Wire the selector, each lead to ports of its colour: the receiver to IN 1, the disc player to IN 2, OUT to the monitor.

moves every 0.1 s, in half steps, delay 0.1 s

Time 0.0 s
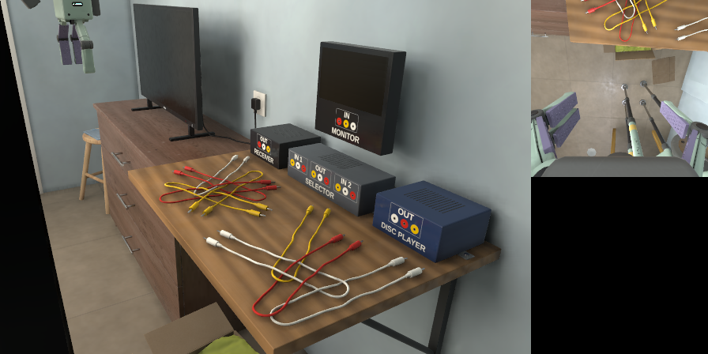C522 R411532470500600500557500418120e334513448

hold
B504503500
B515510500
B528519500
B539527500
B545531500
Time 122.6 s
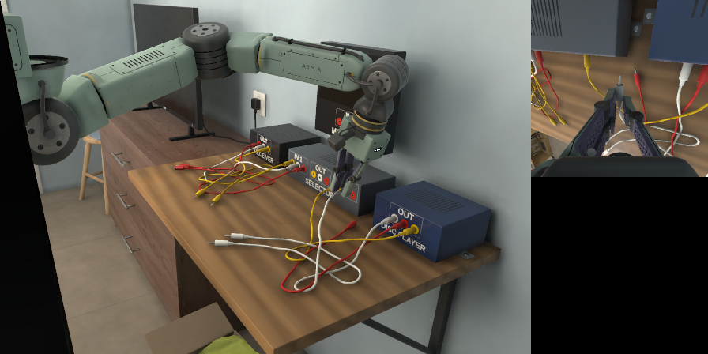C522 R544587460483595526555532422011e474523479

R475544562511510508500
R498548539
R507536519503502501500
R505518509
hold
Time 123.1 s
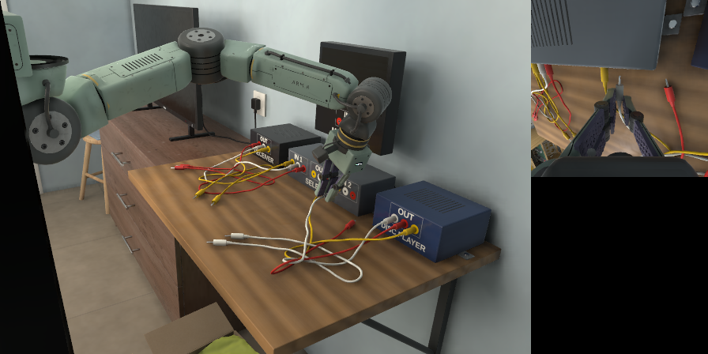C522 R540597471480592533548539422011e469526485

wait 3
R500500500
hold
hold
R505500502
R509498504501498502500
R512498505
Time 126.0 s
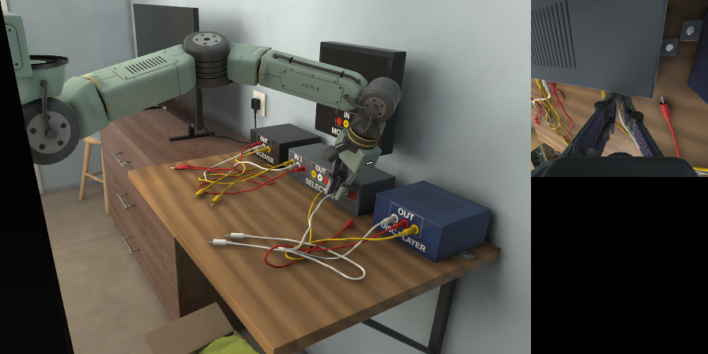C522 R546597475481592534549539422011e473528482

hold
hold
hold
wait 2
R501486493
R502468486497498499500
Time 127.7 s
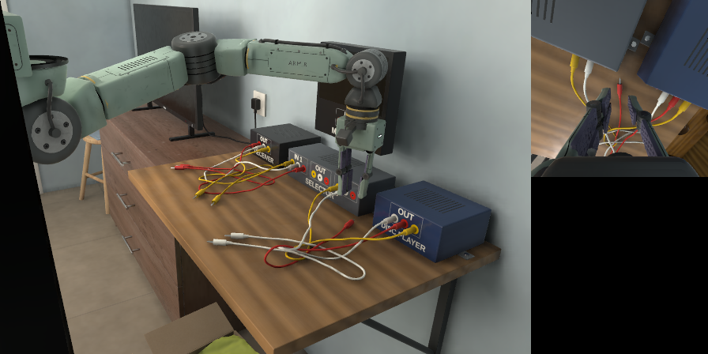C522 R551589460500600500581500441028e466528489

hold
R497514495
R494532488
R489560483500498500500
R487576480e499528507
R490570485500498500500
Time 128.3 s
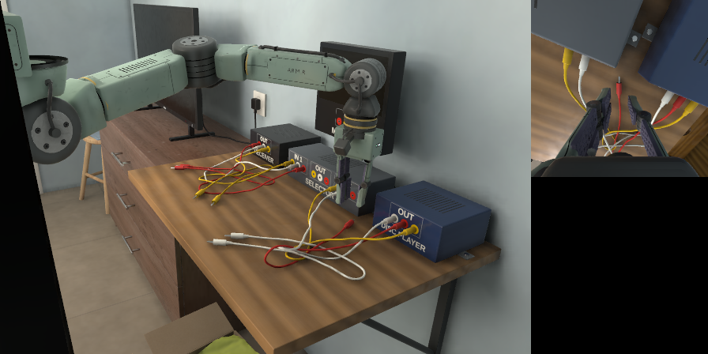C522 R550595458500600500581500441028e466531490

R496548493
R499530498
R500516500
hold
hold
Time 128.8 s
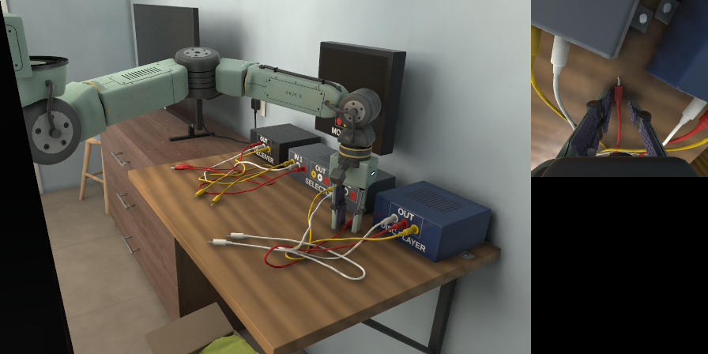C522 R549607456500600500581500442028e466536491

R500500500
hold
hold
R500500500500500500472
hold
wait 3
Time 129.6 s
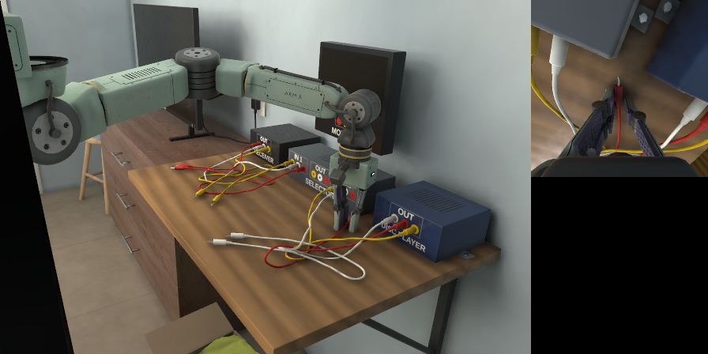C522 R549607456500600500581500442012e466536491

hold
hold
hold
R500498500
R498492501
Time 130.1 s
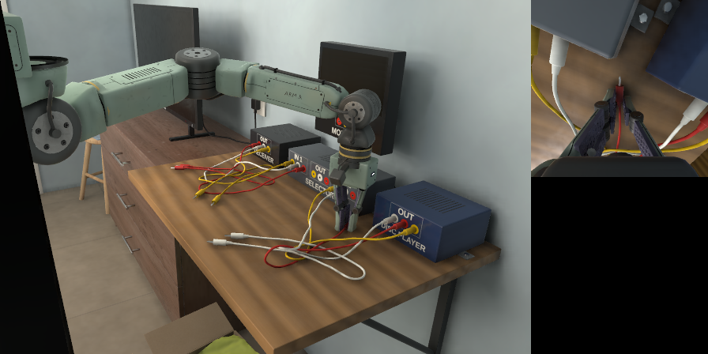C522 R549607456500600500581500442011e466536491

R496472505505506504500
R489442510513520516500
R480426519524536526500e531446459
R471428531536548535500e534438449
R473460539537548533500
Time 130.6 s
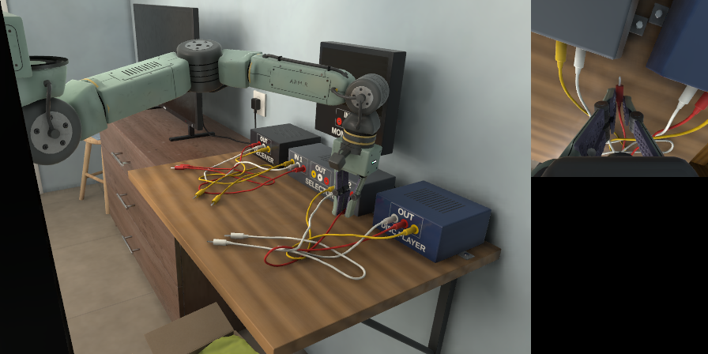C522 R546597458491599509572513432010e469530487

R489510539528534524500
R499536534515518512500
R503530519
R502512508503502501500
hold
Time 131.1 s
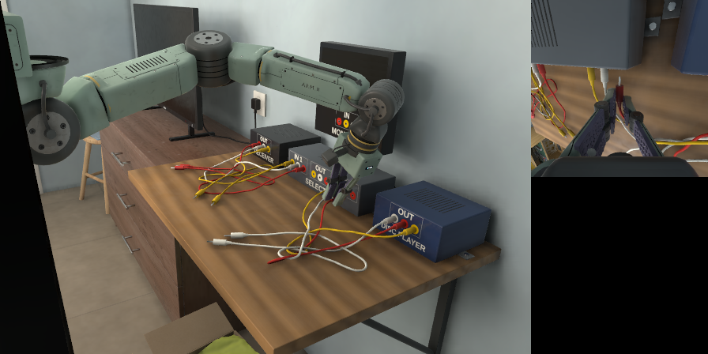C522 R543597466479592533548539422011e474527481

hold
hold
hold
hold
hold
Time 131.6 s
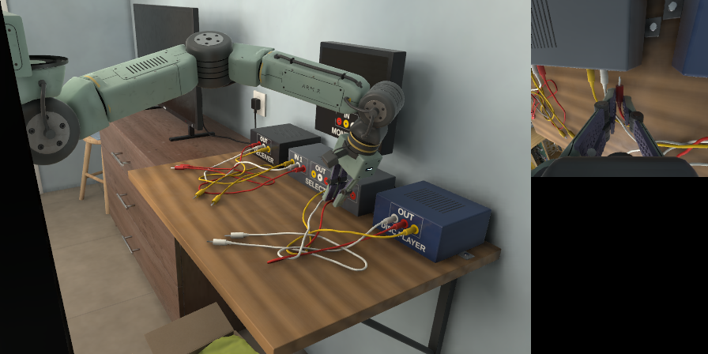C522 R543597466479592533548539422011e474527481

R504498503
R507498505500498500500
R510500506
R512500505
R513500507
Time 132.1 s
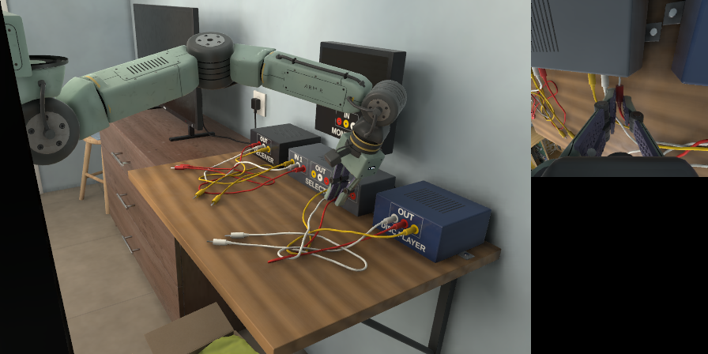C522 R545597467478592533549539422011e475528480

R511500508
R513500507
R513500509
R516500510501500497500
R517500511
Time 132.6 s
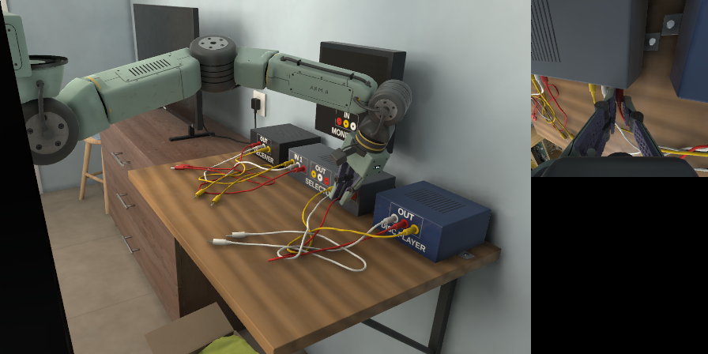C522 R548597469478592533549539422011e477529478

R517500511e504492491
R516500510e504496494
R513500507e501500497
R513500507502502495500
hold
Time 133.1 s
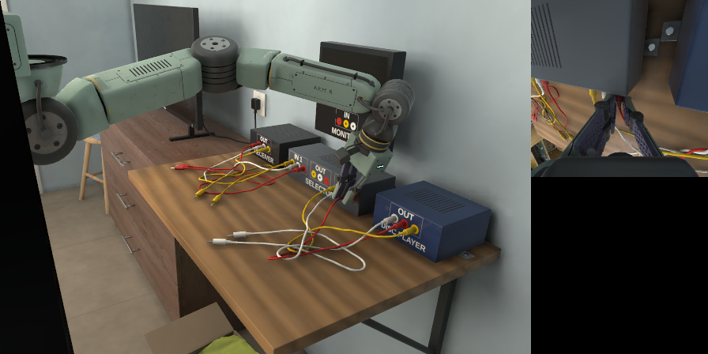C522 R549597470477592532549539422011e478529477

hold
R505498504
R500498500
R497498499
hold
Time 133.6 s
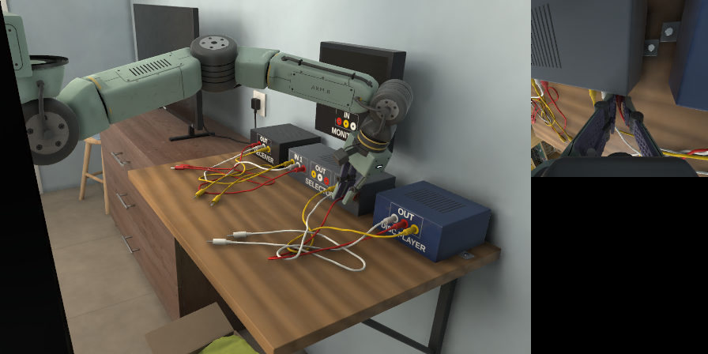C522 R549597470479592533549539422011e477529478

hold
R499498498500500500517
hold
hold
hold
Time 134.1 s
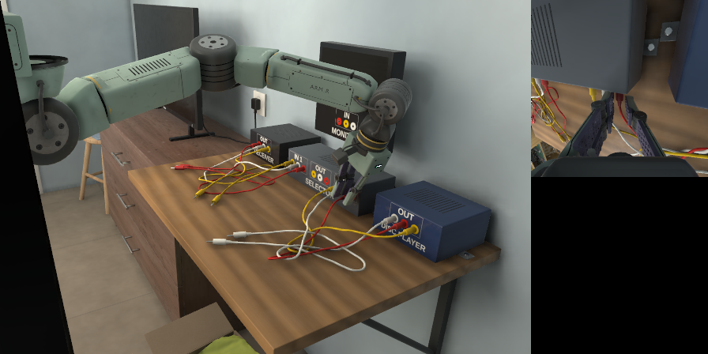C522 R549597470480592533549539422022e476529478

hold
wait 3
R502486495
R501470488500502500500
R499448485499520498500
R492438484496542497500e472452515
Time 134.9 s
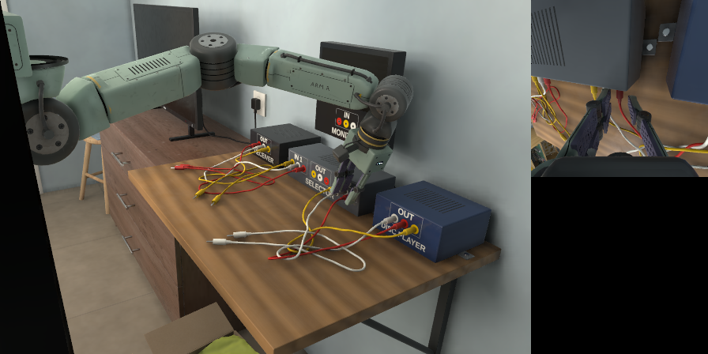C522 R549594469480592533549539422028e476527478

R475450486493564499500e447450536
R459472481491582500500e429464554
R450490481489590501500e420480563
R446496478489590501500e418498564
R443498477488592504500e422528567
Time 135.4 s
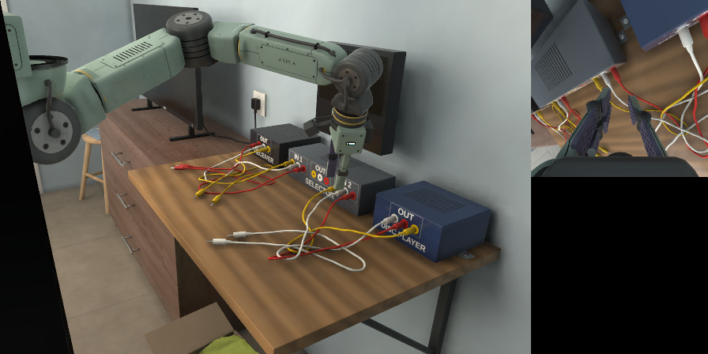C522 R542584464502594533497533406028e462518488

R443500477489590505500e426544562
R444500479490592507500e428536552
R443500477491590509500e433528541
R443502477494590510500e440526533
R443502477494592510500e447528527
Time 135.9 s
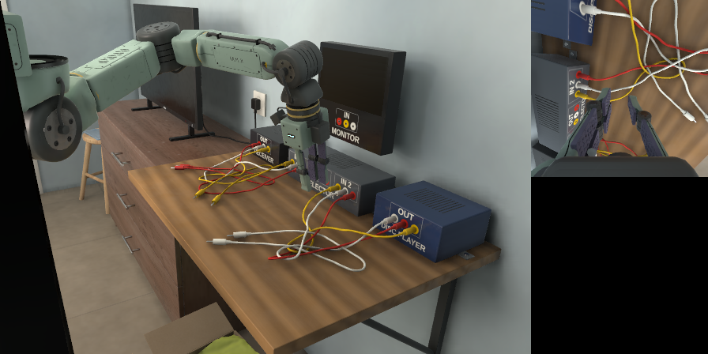C522 R528584459518597518432525431028e443525502

R444500479497592511500
R442500478497592513500
R442502478499590512500e472530515
R442502478501590511500e478522509
R443502480504590512500e482500505
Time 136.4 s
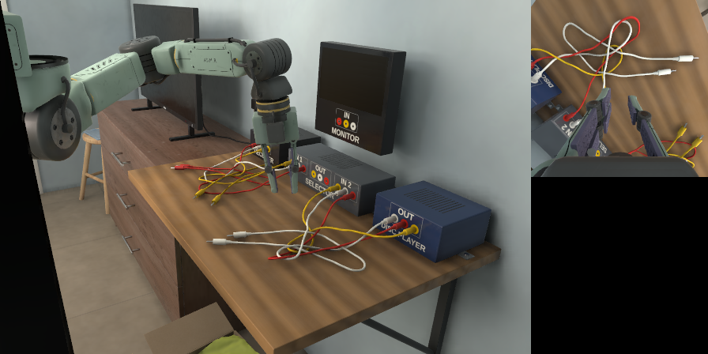C522 R512584452515599498402515511028e431532508

R443502480505592511500e487498502
R442502478507592510500e493506504
R443506480506590508500e498514501
R445510481508590507500e499516503
R453518483509584504500e503518501
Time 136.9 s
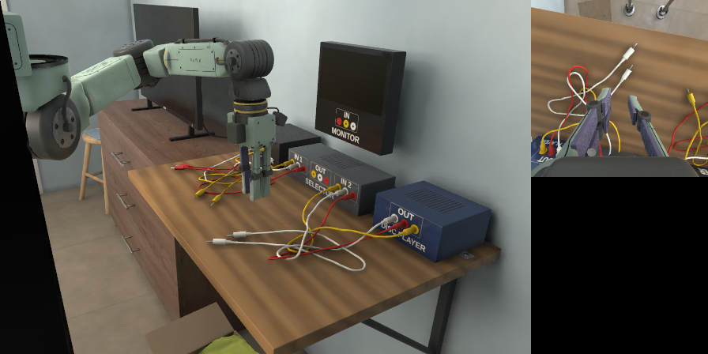C522 R497584447504600496440506580028e428534509

R472520490506560504500e505518502
R487522497504540503500e504514500
R497514499501520502500
hold
hold
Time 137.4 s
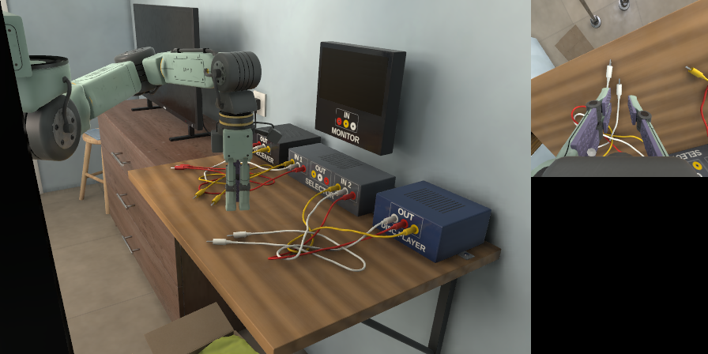C522 R490589444500600500485500599028e428538510

hold
hold
R507514501500500500490
R514530502502502499500
R521556503
R523572506500504500500
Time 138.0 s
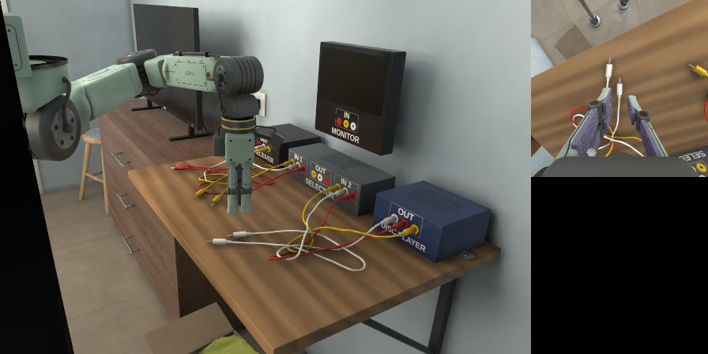C522 R491592444500600500486500599023e430540510

R516568505e507532501
R507548501
R502528499
R499514498
R500504500
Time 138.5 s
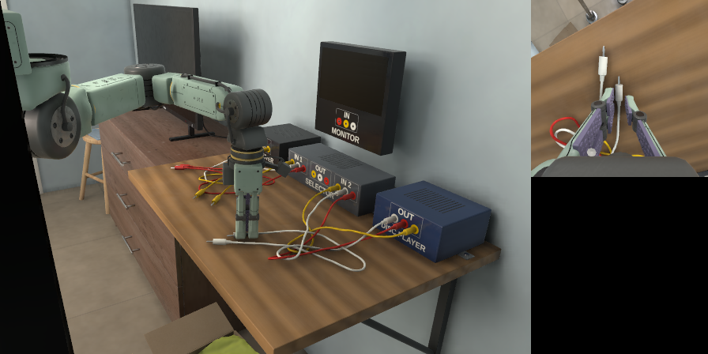C522 R495606445500600500488500599018e432547509

hold
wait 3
R500500500500500500482
hold
hold
hold
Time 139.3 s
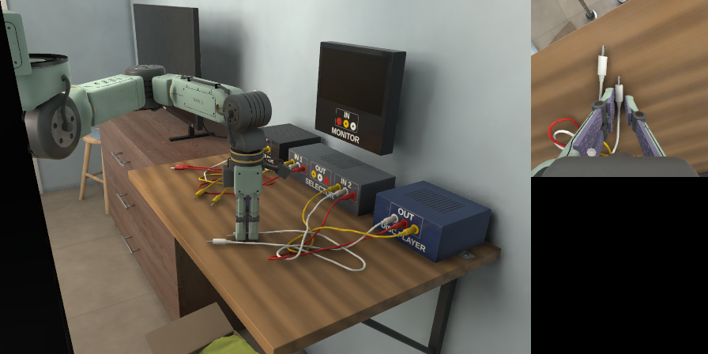C522 R495607445500600500488500599014e432547509

hold
hold
hold
hold
R500498500
